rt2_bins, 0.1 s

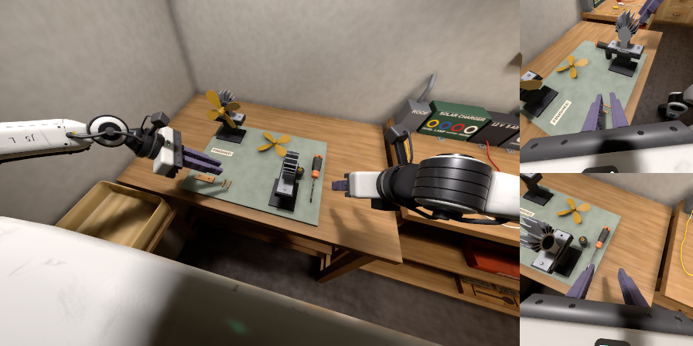R 455 -138 148, 52 13 -84, 24 -97 0, 56. L 438 232 128, 37 -61 -70, -85 -52 1, 18. Base. Head 15 53. Camera 141 19 555, 58 16 -80, 26 -97 0

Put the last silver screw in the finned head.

0 128 128 128 128 128 128 143 130 146 123 129 127 131 220 128 128 128 128 128
